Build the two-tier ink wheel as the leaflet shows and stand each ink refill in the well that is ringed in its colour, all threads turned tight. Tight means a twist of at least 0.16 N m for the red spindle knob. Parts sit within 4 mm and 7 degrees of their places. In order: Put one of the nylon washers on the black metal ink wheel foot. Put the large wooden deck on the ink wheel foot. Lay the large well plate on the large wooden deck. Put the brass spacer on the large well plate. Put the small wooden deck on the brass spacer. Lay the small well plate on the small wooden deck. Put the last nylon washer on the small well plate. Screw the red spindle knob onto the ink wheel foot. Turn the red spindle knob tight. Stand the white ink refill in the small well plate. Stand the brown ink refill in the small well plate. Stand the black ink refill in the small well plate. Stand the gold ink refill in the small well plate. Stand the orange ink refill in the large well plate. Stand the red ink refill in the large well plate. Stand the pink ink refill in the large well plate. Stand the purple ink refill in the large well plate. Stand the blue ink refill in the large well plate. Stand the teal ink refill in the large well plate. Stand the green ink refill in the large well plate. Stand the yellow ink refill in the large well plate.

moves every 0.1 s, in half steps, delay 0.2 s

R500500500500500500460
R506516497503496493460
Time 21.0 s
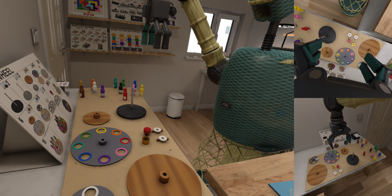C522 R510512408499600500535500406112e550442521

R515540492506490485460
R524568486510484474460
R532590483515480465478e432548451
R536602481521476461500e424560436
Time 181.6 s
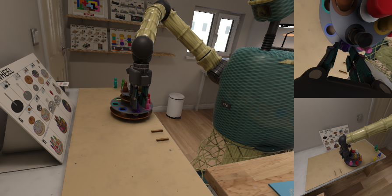C522 R500572415500600500590500543031e521470525

R500472500e504498512
R500444502
R499416510498502500500
R499400520500506500500e531470536
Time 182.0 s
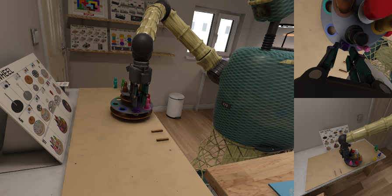C522 R500568415500600500590500543031e521470526

R498404543500510500500e534474554
R494422568500516500504e536480570
R491450590500520500500e536492584
R489478605502524498500e534504592
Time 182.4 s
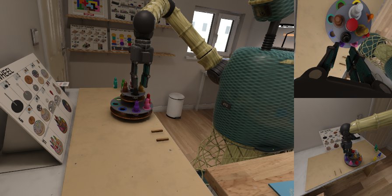C522 R499548422499600499592501538031e527465534

R487502609502524498500e530514595
R487516609502524500500e530520595
R490520611502526500500e530526595
R490520611502526500500e534530594
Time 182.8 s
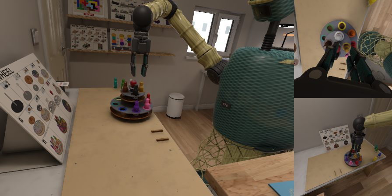C522 R497544444500600499598501522035e535465554

R488522611502526500500e535534592
R487522609502526500500e535540588
R487522609502524500500
R490522611502524500500
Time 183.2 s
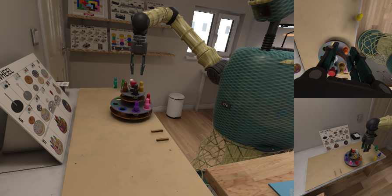C522 R494549468500600499600501503035e541472575

R490522611502526500500e541554585
R490520611502526500500e540562583
R488524611502524500500e542568579
R489530605502524500500e537578573
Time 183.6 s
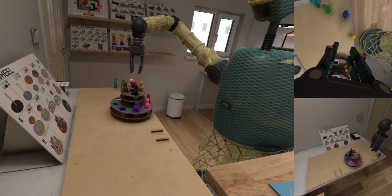C522 R491553491499600499599500484035e550482594

R492550582502520500500e515602564
R492570560504514501500e498616553
R495572533504508501500e494584531
R500554512e496540513
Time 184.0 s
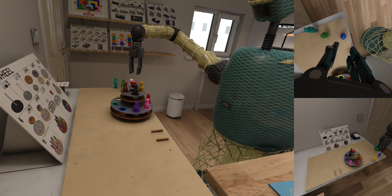C522 R489561511499600498595500469035e557501611

R502526500
hold
R501500496500500500500
hold
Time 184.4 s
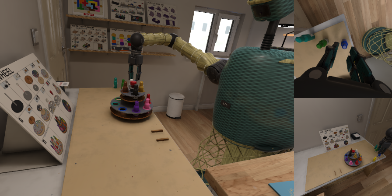C522 R488571515499600500594501467035e556513615

hold
hold
hold
R502498498
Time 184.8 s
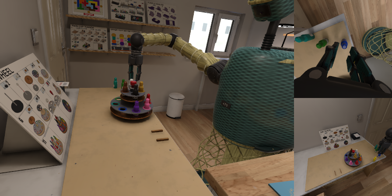C522 R488571515499600499594501467035e556513615

hold
hold
R500516500
R502530498
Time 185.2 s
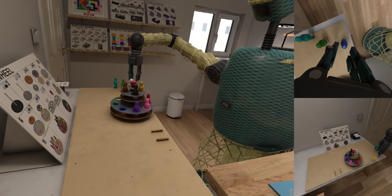C522 R488571515499600499594501467035e556513615

R502534498
R500528500
R500516500
hold
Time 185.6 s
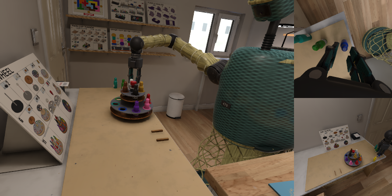C522 R488577515499600499594501467035e555514615

hold
R502498498502502500474
hold
R500500498500500500500
R500500500
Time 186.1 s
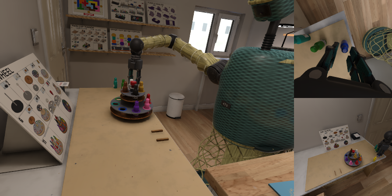C522 R488578515499600500594501466035e555515615

hold
hold
hold
R502474498
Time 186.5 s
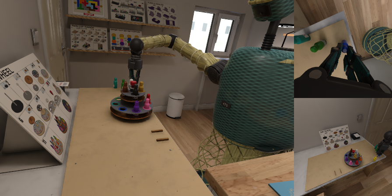C522 R488578515499600500594500466016e555515615

R502446498
R501418492
R500404484e500458484
R498396470e492444473
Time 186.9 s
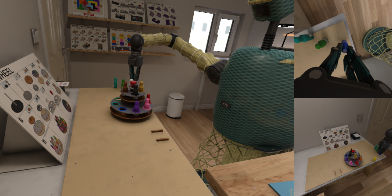C522 R488571515499600499594501466016e556513615

R496402458
R496410442
R496418428
R496434416
